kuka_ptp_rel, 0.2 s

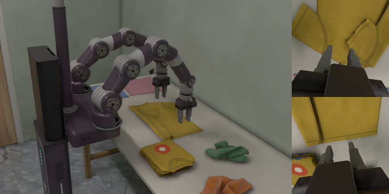R joints -5 37 17 87 0 38 -86, 505 -153 874, 1 0 -100, 100 2 1, 40. L joints -3 45 16 72 0 47 -86, 551 160 871, 0 0 -100, -100 -2 0, 40. Torso joints 673. Base. Camera -367 -1272 1648, 45 79 -42, 87 -48 3

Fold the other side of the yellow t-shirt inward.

R: PTP_REL {A1 0.03, A2 0.76, A3 -0.24, A4 -0.80, A5 0.03, A6 0.47, A7 -0.06}
L: PTP_REL {A1 0.02, A2 0.88, A3 -0.33, A4 -0.91, A5 0.02, A6 0.54, A7 -0.04}
SET_base({forward 8.4, left 0.1, turn_left 0.00})
